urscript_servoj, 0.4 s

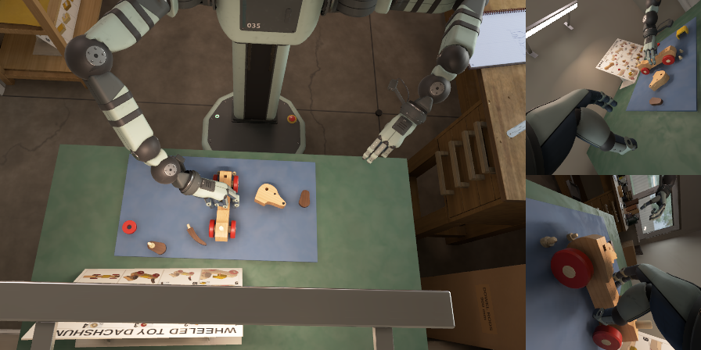R joints 101 38 39 91 -9 -20 -123, 538 -107 49, 37 23 -90, -6 97 22, 50, tips 13 9 104, 20 71 106, 6 72 105, -8 35 51. L joints 110 100 72 129 37 -8 -96, 420 284 187, 26 -23 -94, -72 60 -35, 62, tips 13 -2 105, 20 -77 105, 5 -76 105, -8 -34 55. Torso joints 790. Base. Camera 795 -55 1065, -32 6 -95, -1 100 6
servoj([1.7585, 0.6617, 0.6728, 1.5925, -0.1650, -0.3454, -2.1405]) # right
rq_move(97) # right
set_thumb([0.013, 0.009, 0.104]) # right
set_index([0.020, 0.071, 0.106]) # right
set_middle([0.006, 0.072, 0.105]) # right
set_ring([-0.008, 0.035, 0.051]) # right
servoj([1.9144, 1.7379, 1.2631, 2.2543, 0.6406, -0.1366, -1.6768]) # left
rq_move(59) # left
set_thumb([0.013, -0.002, 0.105]) # left
set_index([0.020, -0.077, 0.105]) # left
set_middle([0.005, -0.076, 0.105]) # left
set_ring([-0.008, -0.034, 0.055]) # left
set_torso([0.790])
set_base([0.000, 0.000, 0.0000])

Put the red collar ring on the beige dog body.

servoj([1.7662, 0.6631, 0.6727, 1.5979, -0.1617, -0.3452, -2.1375]) # right
rq_move(96) # right
set_thumb([0.013, 0.008, 0.104]) # right
set_middle([0.005, 0.071, 0.105]) # right
set_ring([-0.008, 0.034, 0.055]) # right
rq_move(58) # left
set_base([0.000, 0.000, -0.0002])
